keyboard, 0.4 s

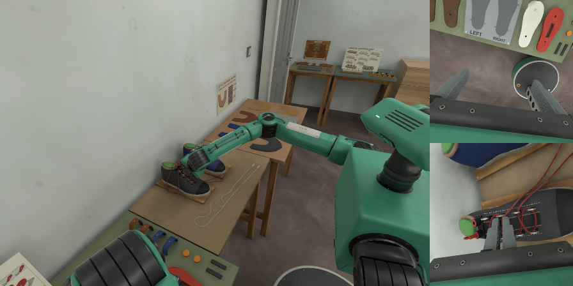R -148 700 832, -34 75 56, 70 60 -38, 5. L -103 450 117, 0 100 0, 41 0 91, 110. Base. Camera 817, -1 54 84, 100 2 0

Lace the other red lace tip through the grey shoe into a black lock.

R> a3 s5 x5
